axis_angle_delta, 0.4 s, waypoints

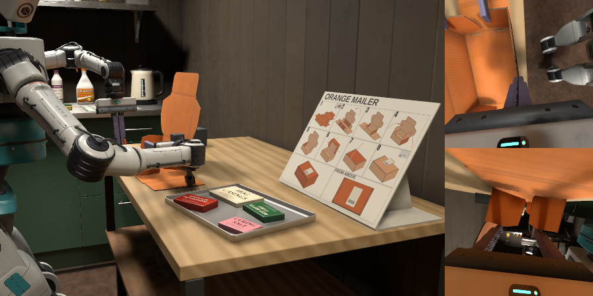R 469 -148 916, 11 99 -5, -99 11 -1, 87. L 392 20 886, 0 -18 -98, -99 11 -2, 3. Base. Camera -113 -1413 1169, 53 83 -19, 84 -54 0

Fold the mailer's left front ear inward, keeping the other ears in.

right position: -1.2 0.5 -0.9; rotation: -0.18 0.97 0.16 0.6; gripper: 7.1
left position: 0.0 0.0 0.0; rotation: 0.88 0.47 -0.09 0.3; gripper: 0.0
base: 0.0 0.0 0.0
